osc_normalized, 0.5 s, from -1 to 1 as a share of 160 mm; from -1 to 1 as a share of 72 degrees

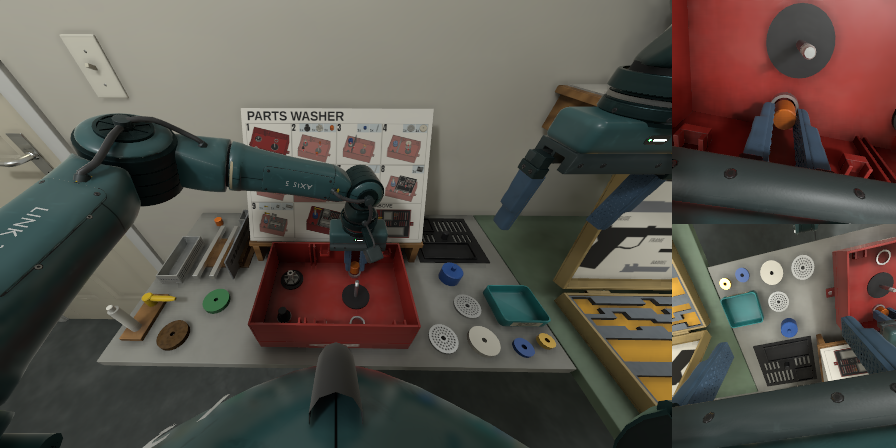R 325 -269 297, 0 0 -100, 0 100 0, 110. L 437 -44 59, 0 0 -100, 1 100 0, 21. Base. Head 0 42. Camera 113 0 478, 74 0 -67, 0 -100 0

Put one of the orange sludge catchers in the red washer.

[0.000, 0.000, 0.000, 0.000, 0.000, 0.000, -1.00, -0.001, -0.001, -0.054, 0.000, 0.000, 0.000, 1.00, 0.000, 0.000, 0.000, 0.000, 0.000]
